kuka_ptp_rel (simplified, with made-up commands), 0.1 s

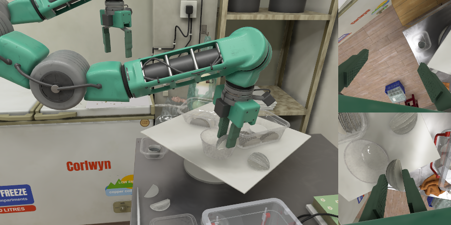R joints 44 1 46 57 138 135 114, 392 -560 1060, 6 14 -99, -43 -89 -15, 29. L joints -32 10 67 36 121 146 153, 473 -60 1199, 0 0 -100, 0 -100 0, 104. Torso joints 512. Base. Camera -156 -832 1424, 69 58 -43, 65 -76 1

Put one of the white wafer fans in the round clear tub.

R: PTP_REL {A1 -1.12, A2 0.88, A3 0.38, A4 -1.79, A5 -0.89, A6 0.41, A7 -5.76}
R: GRIP(39.1)
L: PTP_REL {A1 0.01, A2 0.03, A3 0.10, A4 -0.08, A5 -0.08, A6 0.10, A7 -0.09}
